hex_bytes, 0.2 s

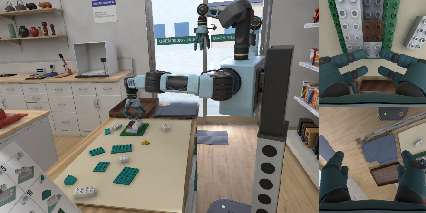R 265 92 1426, 0 100 0, -53 0 -85, 112, tips 19 -66 131, 19 66 131, -19 66 131, -19 -66 131. L -176 466 1194, 0 100 0, -98 0 20, 21, tips 19 18 109, 19 -18 108, -19 -17 108, -19 18 108. Base. Camera 518, -2 31 95, 100 6 0

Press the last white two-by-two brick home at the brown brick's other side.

8008008008008008000008008008008008008008008008008008008007FC8017E3800800800CD680080080080080F8058007F680D800800800800800800
